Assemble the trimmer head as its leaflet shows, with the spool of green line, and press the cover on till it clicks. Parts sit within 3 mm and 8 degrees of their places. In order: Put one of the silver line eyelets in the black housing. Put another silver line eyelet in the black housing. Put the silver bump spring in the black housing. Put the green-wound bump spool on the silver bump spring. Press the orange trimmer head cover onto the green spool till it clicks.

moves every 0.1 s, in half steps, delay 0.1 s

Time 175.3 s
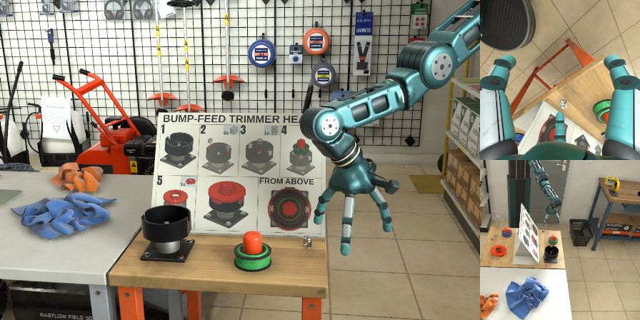C516 R557609497500600500403500478148t500416653i573542653m427542653e597526517

hold
R501500498500506500500t500506500i495497500m505497500
R499498497502516501500t500512500i490494500m510494500
R498498496504528501500t500511500i490494500m510494500
R498500496506540502500t500509500i491495500m509495500
R501500498506552502500t500506500i491495500m509495500
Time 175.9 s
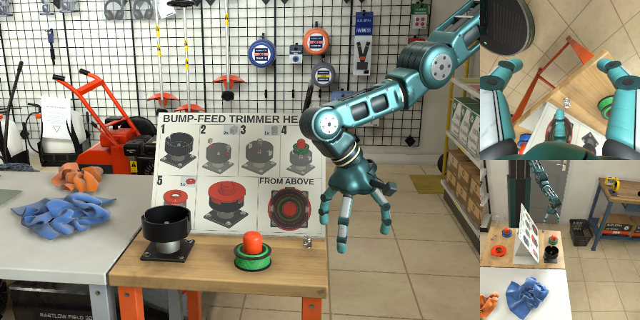C516 R557608496499600503400499496126t500429653i562536653m438536653e597527518

R507502505504560501500t500505500i491495500m509495500
R511500512504564498500t500505500i491495500m509495500
R514500519502564497500t500507500i491495500m509495500
R518500527501564498500t500508500i491495500m509495500
R524502536497564501500t500508500i490494500m510494500
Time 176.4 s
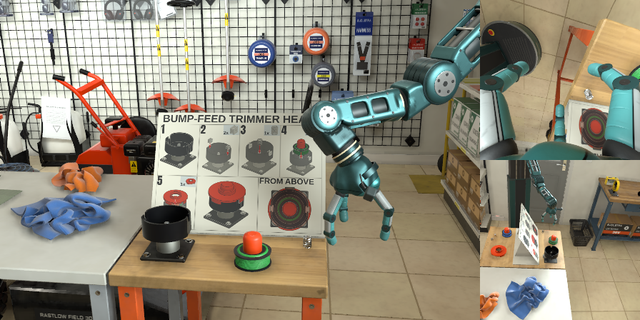C516 R560608499503600506413500550098t500439653i548528653m452528653e604539526

R532502549494564501500t500508500i490494500m510494500
R540502562492564502500t500508500i490494500m510494500
R546500578489564505500t500508500i490494500m510494500
R553500592490564508500t500508500i489494500m511494500
R554500605489562509500t500511500i489494500m511494500
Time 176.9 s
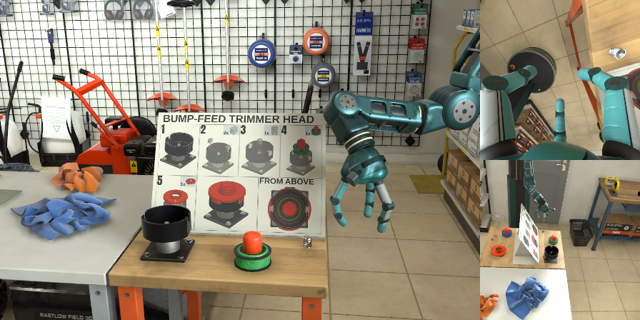C516 R570608516501600496455503589067t500451653i533519653m467519653e627556541

R551498613489558512500t500512500i489493500m511493500
R542496619491552513500t500513500i493496500m507496500
R535494621496548512500t500513499i494497499m506497499
R521492624498544511500t500513499
R506490625502538508500t500505498i492496497m508496497
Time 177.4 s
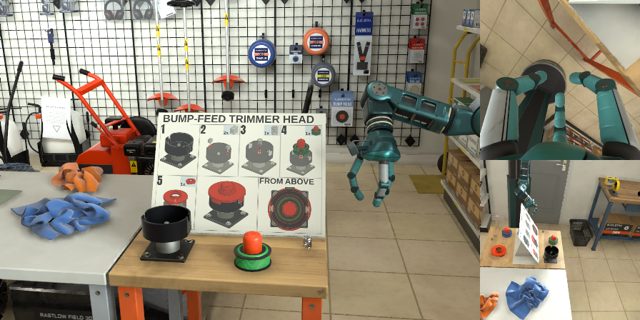C516 R580607547487599491499509600037t500471652i522513652m478513652e649562549

R487488625504532505500t500513494i480488490m520488490
R469484622504528501500t500503501i500500501m500500501
R453480618505524496500t500507498i494496497m506496497
R439478613506520495500t500515494i486492491m514492491
R430476605507516493500t500498502i507504503m493504503
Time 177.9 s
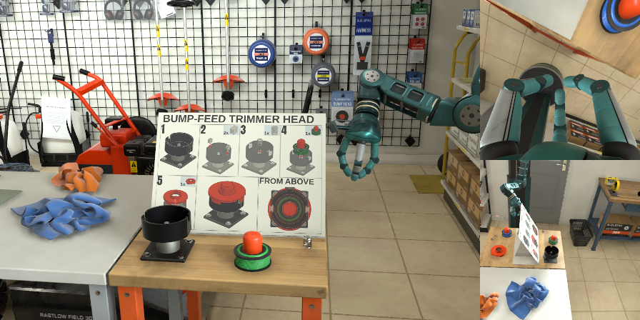C516 R572602577485599497523507597008t500483648i509505647m491505647e638559560

R425476599507512490500t500493504
R427476585505508489500
R431478572505506489500
R444484554506504492500
R458488537503502495500
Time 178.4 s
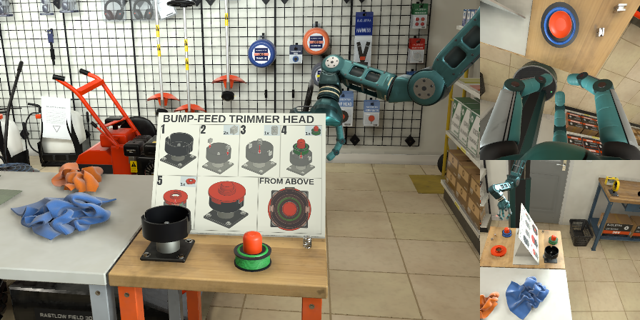C516 R554597598494600502531500595030t500476652i520512653m480512653e617544576

R476492520
hold
hold
hold
hold
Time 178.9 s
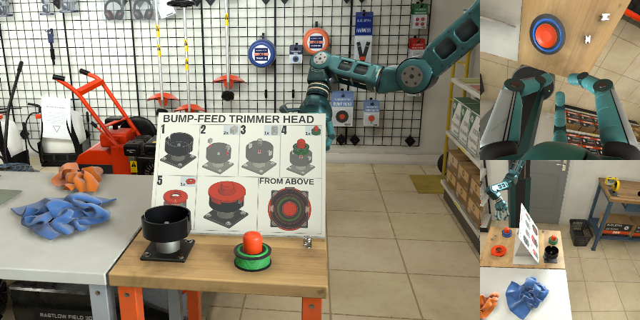C516 R551596601495600502531499595030t500476652i520512653m480512653e613540579

B504500499
B513500496
B527500491
R494504498501500498500 B540500487
B551499483
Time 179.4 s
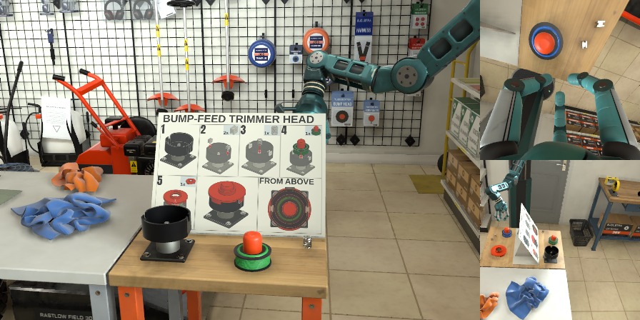C516 R544595602495600502533500594030t500476652i520512653m480512653e604540578

B559499481
R494502501 B564499480
B566499480
B565499479
B560499480
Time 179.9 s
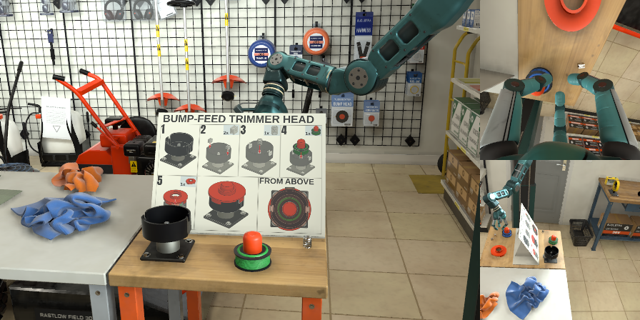C516 R515596605496600503540499592030t500476652i520512653m480512653e575540577

B553499483
B542499486
B531499491
B517500495
hold
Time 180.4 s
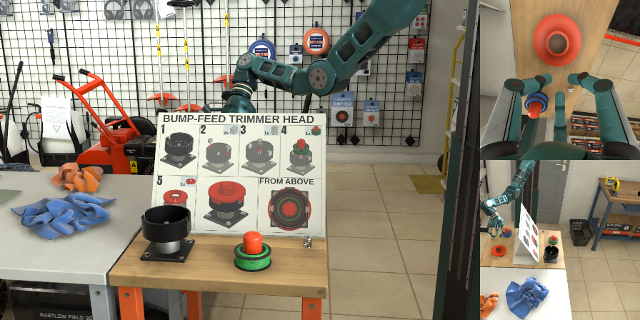C516 R497597609496600503544499590030t500476652i520512653m480512653e556540578

hold
hold
hold
hold
hold
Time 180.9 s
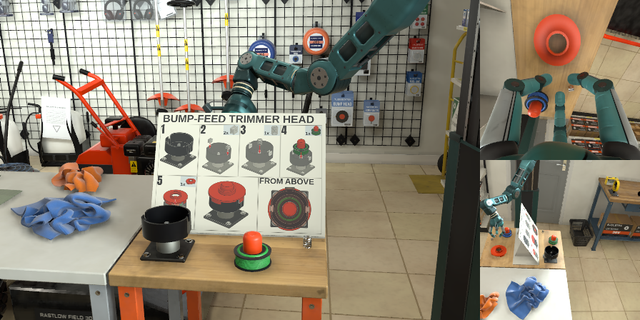C516 R498596608496600503544499590030t500476652i520512653m480512653e557540578

hold
hold
hold
R511508505497504501500
R521518515496510499500
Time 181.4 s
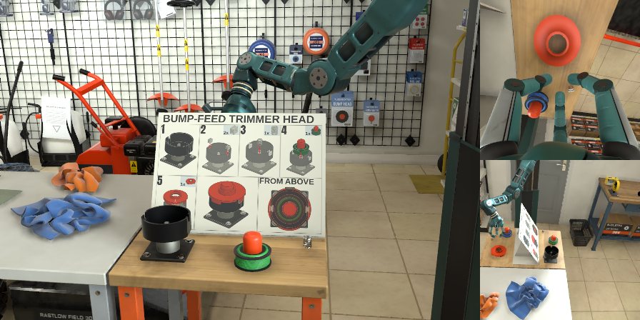C516 R499596609496600503544500590030t500476652i520512653m480512653e557540578

R535530524491516499500
R544536531490522500500
R560542536487528501500
R569542540484530501500
R563540536486528503500
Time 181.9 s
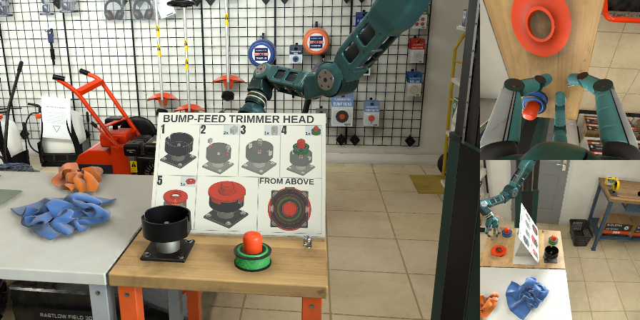C516 R512606617495600493562508578030t500476652i520512653m480512653e565542583

R548536528489524502500
R527534517493516503500
R513528509497508501500
R505516503
hold
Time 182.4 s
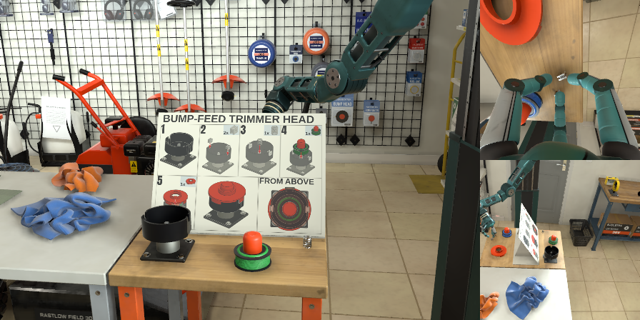C516 R519614621493599488571514569031t500476652i520512653m480512653e569542586

hold
R499500497
R499504497
R498516499
R497530501i499499500m501499500
R497536501t500501500
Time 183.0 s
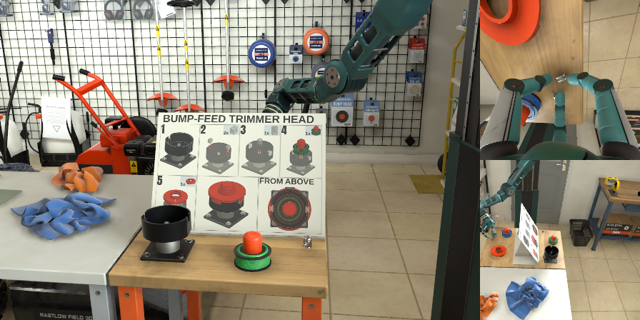C516 R519617621493599488571514569030t500476652i520512653m480512653e568540587

R497534501
R500520500
R500508500
hold
Rt500502500i497498500m503498500
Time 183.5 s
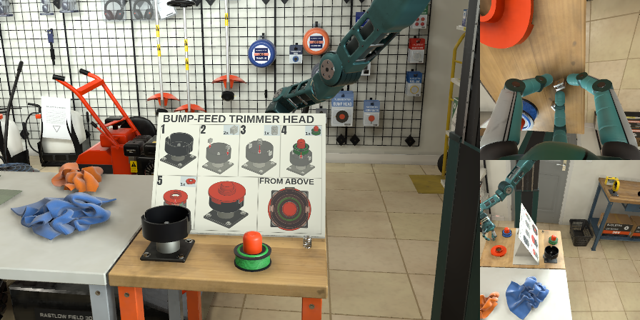C516 R518622621493599488571514569028t500477652i519511653m481511653e566537590

Rt500505500i495497500m505497500
hold
Rt500505500i495497500m505497500
Rt500505500i495497500m505497500
Rt500505500i495497500m505497500
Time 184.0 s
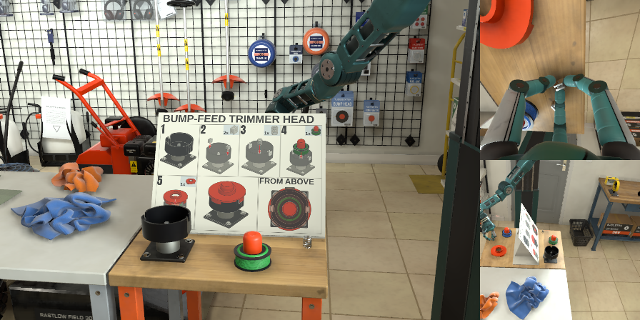C516 R518622621493599488571513569014t500484652i513508653m487508653e566537590

Rt500505500i495497500m505497500
Rt500502499i496498498m504498498
Rt500503498i494497496m506497496
hold
Ri497498498
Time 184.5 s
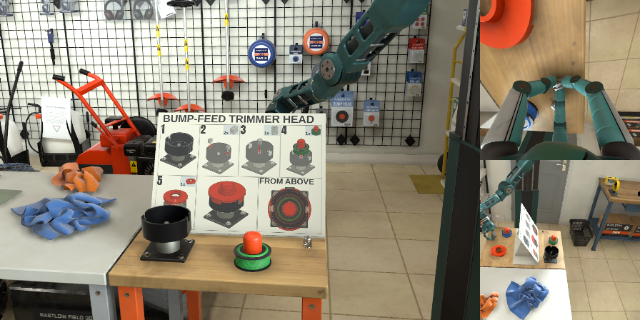C516 R518622621493599488571513569009t500485653i509505651m489506652e566537590

Rt500504498
hold
R500496500t500505498m506496497
R500480500t500505497i497498498m506495496
R498460499500502500500t500506497i496497498m507495496
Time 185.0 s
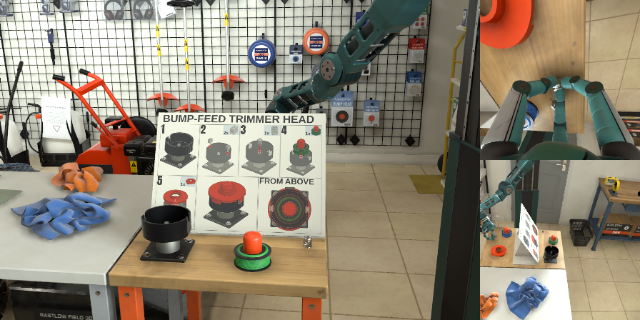C516 R518620621493599488571513569009t500486652i509505652m489506652e567538589

R496438495m507495496
R494418488500502500500t500506497i495497497m508494495
R485400480498506499500t500507497i495496497m509493495
R474392470498508499500t500508496i494496496m510493494
R466390462497510498500m509492494
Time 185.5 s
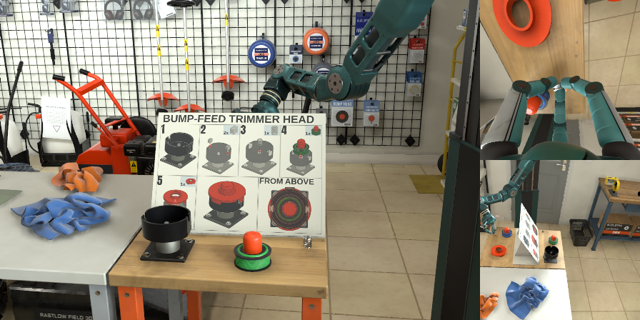C516 R515598617493599488574513566008t500486652i509505651m489506652e570545581

R460394453496512499500i494496497m509492494
R454398447496514499500i495496497m509492494
R450402442496514499500i495496497m509492494
R447406436497514498500i495496497m509492494
R446412434497514498500i495496497m509492494
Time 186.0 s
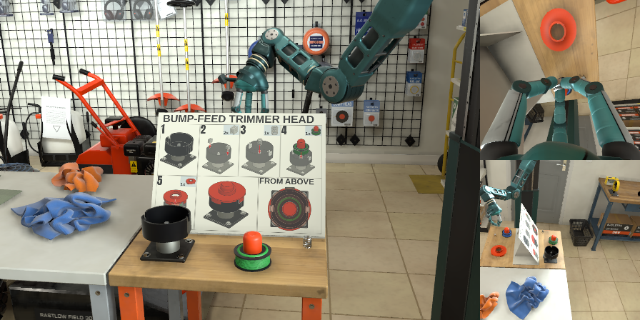C516 R504572603492599487581514556007t500486652i509505651m489506652e563545577

R444418430496512499500i495496497m509492494
R441422428496512499500i495496497m509491494
R437428422497510498500t500508496i495496497m509491494
R436436417498508499500i495496497m509491494
R435448411i495496497m509491494
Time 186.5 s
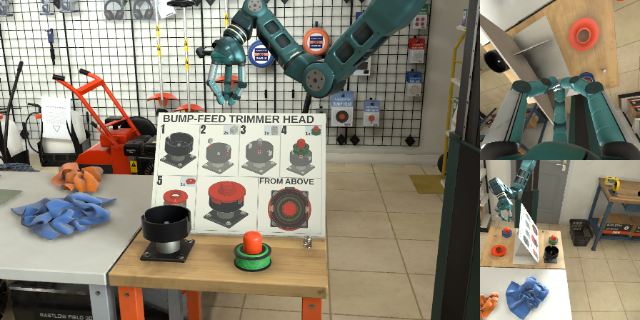C516 R488552584492599486587514548007t500486652i509505651m489506652e550539571

R434462406498502499500i496496497m509491494
R433482400t499509496i496496498m509491494
R434500399i496496498m509491494
R438518399i496496498m509491494
R440532400500502500500i496496497m509491494
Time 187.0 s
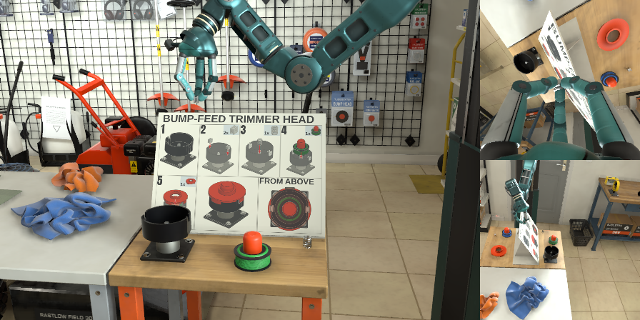C516 R471549558493599485587513547007t500486652i509505651m489506652e540535558

R443546403i496496497m509490494
R444552405500504500500i496496497m509490494
R448560410500506500500i496497498m509490494
R451566413499506502500i496497498m509490494
R453574417499506502500t499509496i496497498m509490494
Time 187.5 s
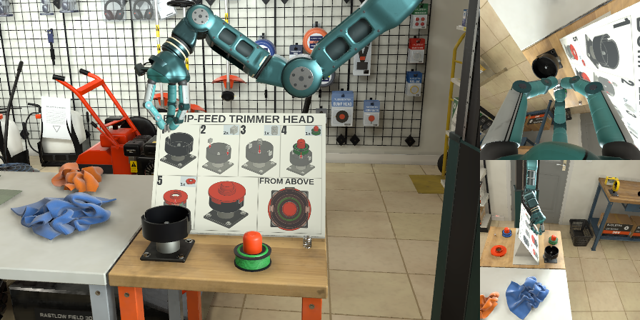C516 R457563534494599485589512544007t500486652i509505651m489506652e536535544

R455582421499506502500t499509496i496497498m509490494
R461588430499506502500t499509496i496497498m509490494
R467594438i496497498m509490494
R475592456499504502500i497497498m509490494
R480582472i497497498m509490494
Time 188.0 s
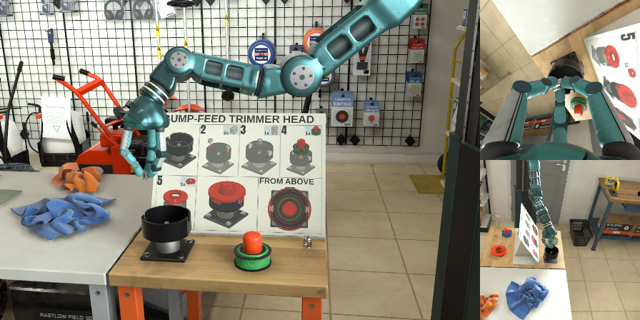C516 R448586516494599484591511540007t500486652i509505652m489506652e533532535

R489564488i497497498m509490494
R496544495t499509496i497497498m509490494
R500524500t499509495i497497498m509490493
Rt499506497i500498500m506493496
Ri500498500m506493496
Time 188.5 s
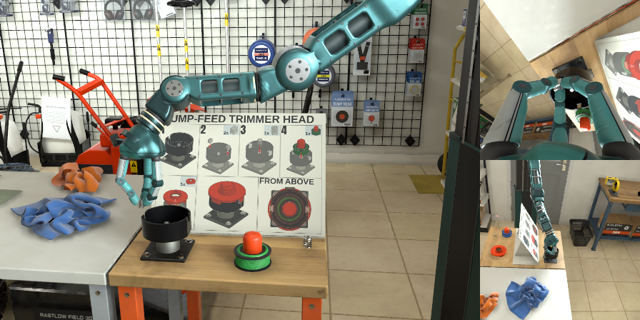C516 R447596514494599484591512539008t500486652i509505652m489506652e531529534

R501500503i499498500m506492496
Ri499498499m506492496
Ri499498499m506492496
R501502498502502497500i499498499m506492496
R504504498506502492500i499498499m507492496
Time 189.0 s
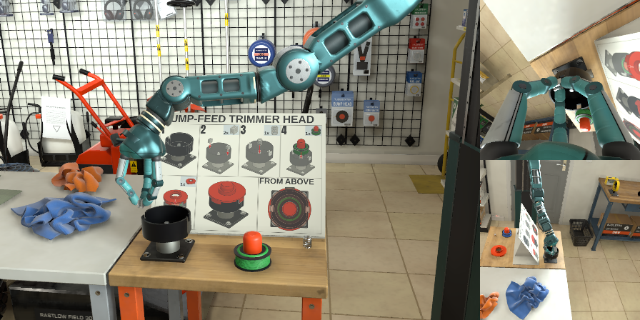C516 R447596514494599485591511539008t500486652i510506652m489506652e531529534

R505508496508502491500i499498499m507492496
R506512499507502493500i499498499m507492495
R504512498i499498499m507492495
R500506500501500498500i499498499m507492495
R500502500i499498499m506492495
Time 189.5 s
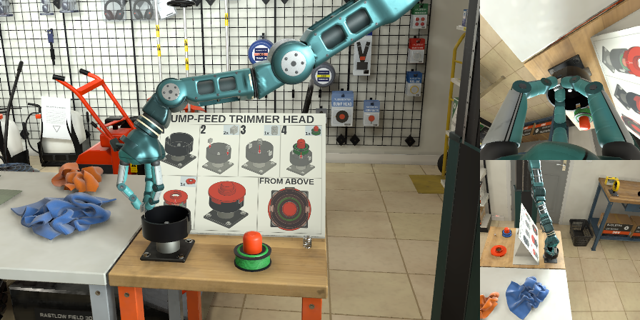C516 R448599514499599489592505538008t500486652i510506652m489506652e528525532

Ri499498499m506493495
Ri499498499m506492495
R503500499i499498499m506492495
R506504499498498503500i499498499m506492496
R506506499495496504500i499498499m506493496
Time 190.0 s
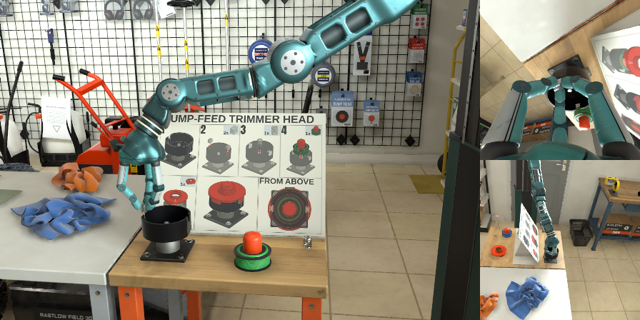C516 R448599514498599489592506539008t500486652i510506652m489506652e529526532

R503506499i499498500m506493496
R497502501i499498500m506492496
R497504501i499498499m506492496
Ri499498499m506492496
R497502501i499498499m507492496
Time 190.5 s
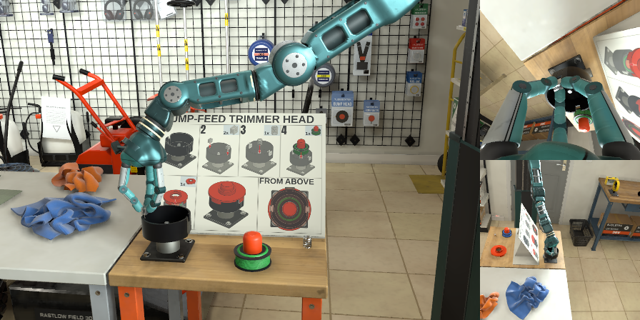C516 R448600513498599487591507540008t500486652i510506652m489506652e529526533

R497502501i499498499m507492496
R496502502i499498499m507492496
Ri499498499m507492495
R500500500i499498499m506492495
R503500499i499498499m507492495
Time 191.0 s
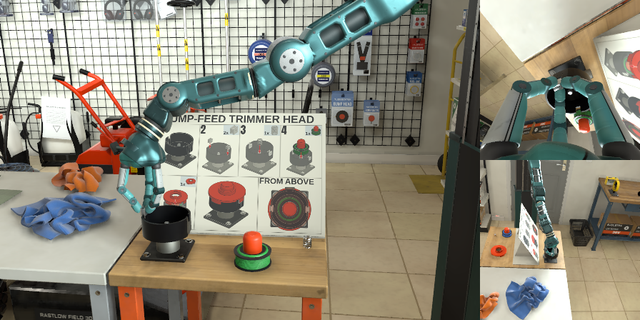C516 R448600514498599487591507540008t500486652i510506652m489506652e528524533

R506500499i499498499m506492495
Ri499498500m506493496
Ri499498500m506493496
R498500499i499498499m506493496
Ri499498499m506493496
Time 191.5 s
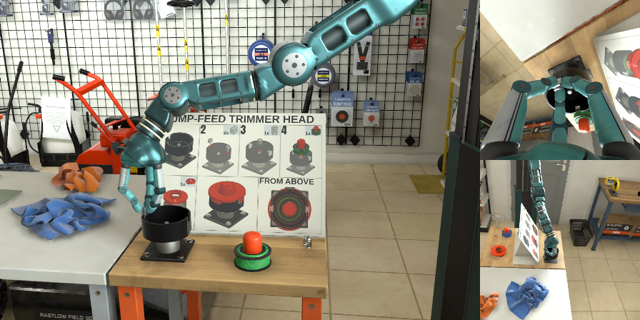C516 R448600514498599487592507540008t500486652i510506652m489506652e529526533

R500500500i499498499m506493496
Ri499498499m506493496
Ri499498499m506493496
Rt500503499i500499500m503496498
Rt500501500m501500500
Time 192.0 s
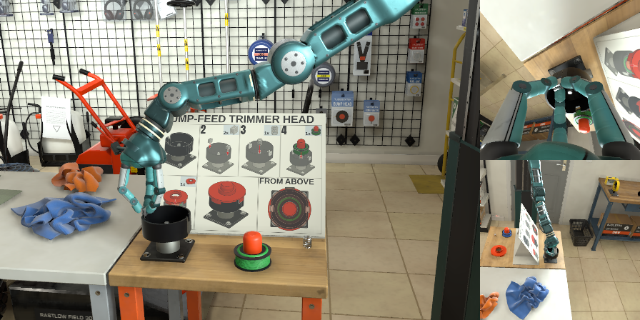C516 R448600514498599487591507540008t500486652i510506652m489506652e529525533

Rt500499500i501501500m499500500
Rt500498500i502501500m499501500
Rt500498499i503501500m498501499
Rt500497499i503502500m498501499
Rm497501500
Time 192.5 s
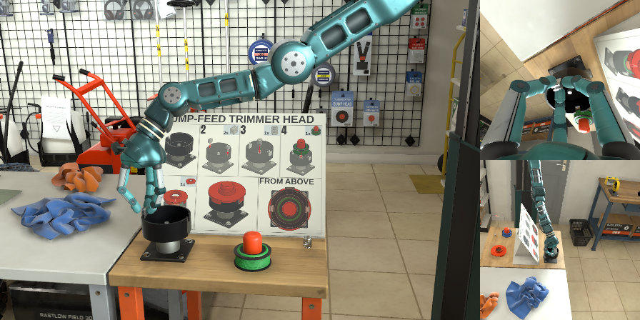C516 R448600514498599487591507540014t500483652i512507652m487508652e529525533

Rt500499500i502501500
hold
hold
R500498500t500497500i505503500m496502500
R500494500t500496501i506503501
R500482500
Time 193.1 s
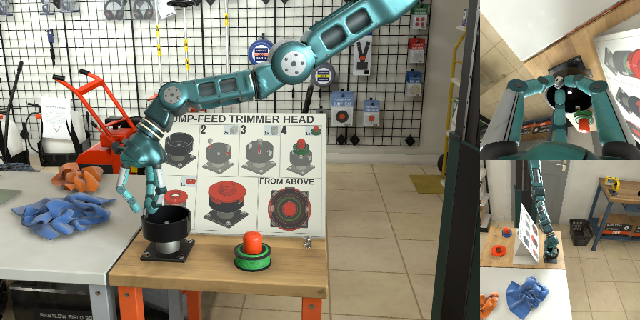C516 R448600514498599487591507540023t500479652i517510652m483510652e529526533

R500468500
R500448500
R500434500502500501500
R501420503503500502500
R501414503504498505500
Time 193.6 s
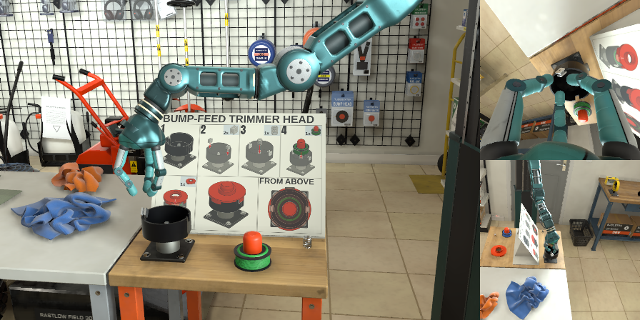C516 R448585514496599488591508540027t500478652i519511653m481511652e532530533

R501420503504496505500
R499432502504496505500
R498448503502498504500
R499464502502498504500
R499482502
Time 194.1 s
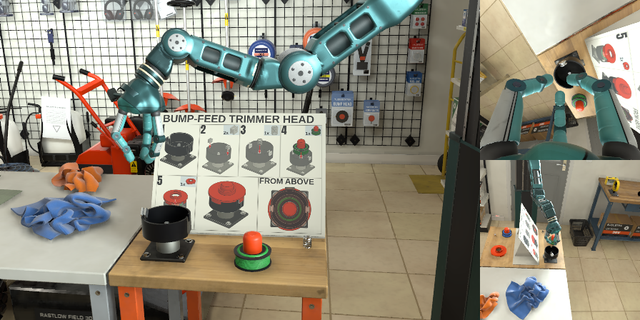C516 R448569515492599491590512542027t500478652i519511653m481511652e532530533

hold
R500500500
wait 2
R500508500e500508500
R500522500e500522500
R500538500e500536500
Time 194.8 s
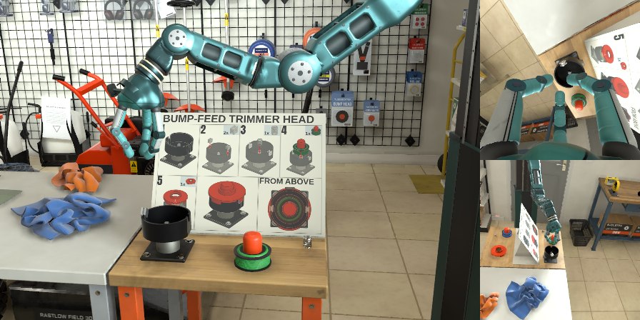C516 R448570515492599491590512543027t500478652i519511653m481511652e532532533

R500550500e502544501
R500554500e503546499
R500548500e500544500
R500544500e500542500
R500540500e500540500
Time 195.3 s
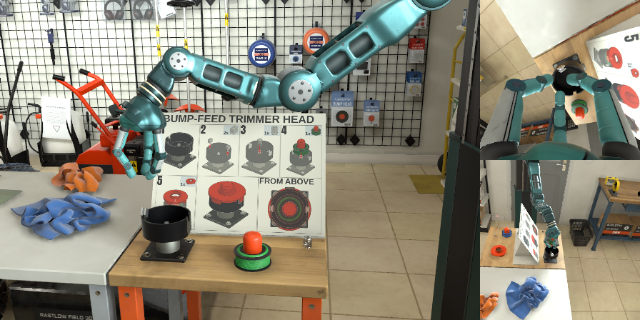C516 R448583515492599491590511543027t500478652i519511653m481511652e533543533

R500538500e500540500
R500538500e500542500
R500540500e500542500
R500540500e500542500
R500532500e498540499
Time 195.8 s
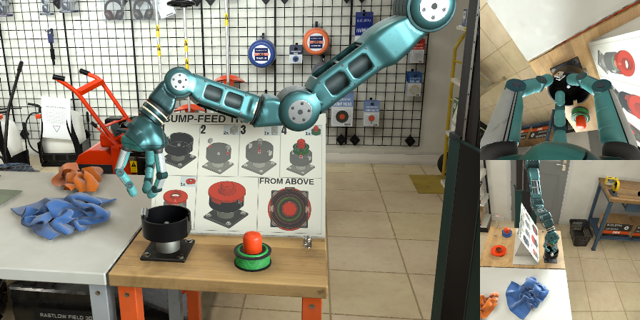C516 R448593515492599491590512543027t500478652i519511653m481511652e532554533

R500518500e497528501
R500504500
hold
hold
hold
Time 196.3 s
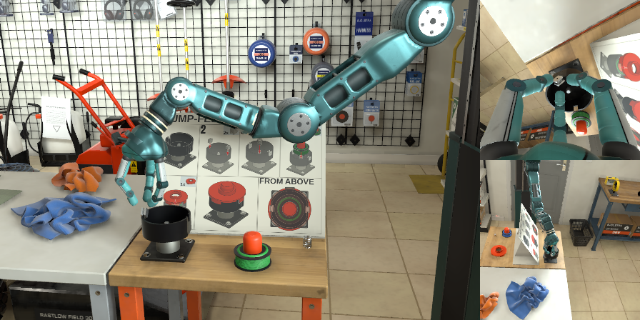C516 R448596515491599491590512542027t500478652i519511653m481511652e532558533

R500512500
R500520500
R502522501
R502518501
hold
